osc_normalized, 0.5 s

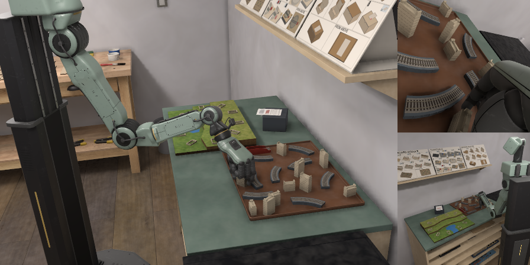R 692 24 35, 0 0 -100, 87 -50 0, 30, tips 19 22 149, 19 90 150, 8 52 89, -14 48 80. Base. Camera 983 -1353 876, -28 86 -42, 96 28 -6

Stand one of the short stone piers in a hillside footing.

[0.000, 0.000, 0.000, 0.000, 0.000, 0.000, 0.67, 0.002, 0.048, 0.000, 0.003, -0.055, 0.001, 0.000, 0.000, 0.000, 0.000, 0.000, 0.000, 0.000, 0.000, 0.000]
